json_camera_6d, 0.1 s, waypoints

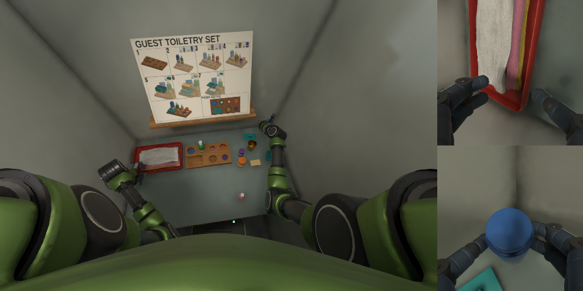R 331 -138 980, 39 -22 90, 85 45 -26, 46, tips 0 -32 145, 12 31 147, -12 31 146. L -441 145 824, -9 -12 99, 11 98 13, 53, tips 0 36 146, 12 -34 147, -12 -34 147. Base. Head 0 60. Camera 1711, 0 -50 -87
{"right": {"position": [0.331, -0.138, 0.980], "rotation": [0.351, -0.863, -0.363, 0.852, 0.455, -0.259], "gripper": 0.046, "thumb": [0.000, -0.032, 0.145], "index": [0.012, 0.031, 0.147], "middle": [-0.012, 0.031, 0.146]}, "left": {"position": [-0.441, 0.145, 0.824], "rotation": [0.990, -0.125, 0.072, 0.115, 0.984, 0.133], "gripper": 0.053, "thumb": [0.000, 0.036, 0.146], "index": [0.012, -0.034, 0.147], "middle": [-0.012, -0.034, 0.147]}, "base": [0.000, 0.000, 0.000], "head": [0.002, 1.051]}

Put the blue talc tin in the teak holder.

{"right": {"position": [0.280, -0.126, 0.970], "rotation": [0.355, -0.860, -0.366, 0.847, 0.462, -0.262], "gripper": 0.031, "thumb": [0.000, -0.022, 0.143], "index": [0.012, 0.022, 0.145], "middle": [-0.012, 0.023, 0.145]}, "left": {"position": [-0.441, 0.144, 0.824], "rotation": [0.991, -0.116, 0.067, 0.107, 0.985, 0.133], "gripper": 0.053, "thumb": [0.000, 0.035, 0.146], "index": [0.012, -0.034, 0.147], "middle": [-0.012, -0.034, 0.147]}, "base": [0.000, 0.000, 0.000], "head": [0.004, 1.051]}
